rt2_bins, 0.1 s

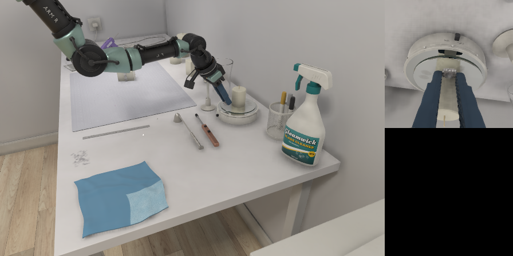R 602 60 72, 49 4 -87, -10 100 -1, 19. Camera 184 -722 508, 29 80 -53, 93 -37 -3

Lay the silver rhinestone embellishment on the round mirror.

0 129 129 128 128 128 128 254
